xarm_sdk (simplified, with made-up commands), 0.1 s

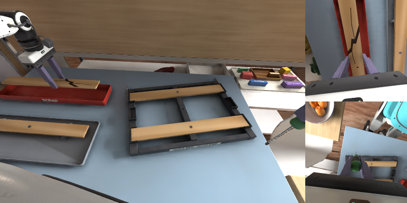R 380 -240 288, 0 0 -100, -28 96 0, 29. L 495 594 85, 0 -1 -100, -98 -19 0, 52. Base. Head 16 48. Camera 146 22 496, 64 18 -75, 27 -96 0
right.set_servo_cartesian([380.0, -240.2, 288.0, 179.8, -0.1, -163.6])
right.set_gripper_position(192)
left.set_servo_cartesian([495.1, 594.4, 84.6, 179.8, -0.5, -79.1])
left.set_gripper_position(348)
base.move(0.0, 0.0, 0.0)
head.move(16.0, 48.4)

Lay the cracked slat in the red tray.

right.set_servo_cartesian([379.8, -240.5, 288.2, 179.8, -0.1, -163.6])
right.set_gripper_position(0)
left.set_servo_cartesian([496.0, 594.5, 73.7, 180.0, 0.0, -79.1])
left.set_gripper_position(281)
base.move(-0.1, 0.0, 0.0)
